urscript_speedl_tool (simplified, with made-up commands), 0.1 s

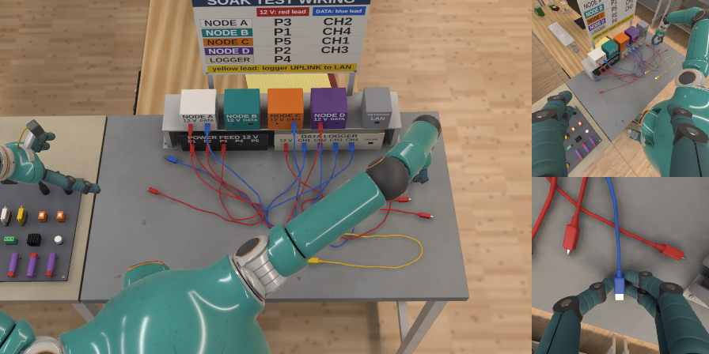R 379 1555 912, 3 100 4, -49 -3 87, 13, tips 0 -17 146, 12 14 147, -12 13 147. L -391 1019 625, 45 78 45, 71 0 -71, 126, tips 0 75 145, 12 -74 147, -12 -74 147. Base. Camera 2433, -2 86 50, 100 2 0

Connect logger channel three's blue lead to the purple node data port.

right: speedl(in_tool([0.000, 0.000, 0.000, 0.00, 0.00, 0.00]), a=5)
right: rq_move(255)
right: set_thumb([0.000, 0.007, -0.013])
right: set_index([0.000, 0.000, 0.000])
right: set_middle([0.000, 0.000, -0.010])
left: speedl(in_tool([0.000, 0.000, 0.000, 0.00, 0.00, 0.00]), a=5)
left: rq_move(0)
left: set_thumb([0.000, 0.000, 0.000])
left: set_index([0.000, 0.000, 0.000])
left: set_middle([0.000, 0.000, 0.000])
set_base([0.000, 0.000, 0.00])
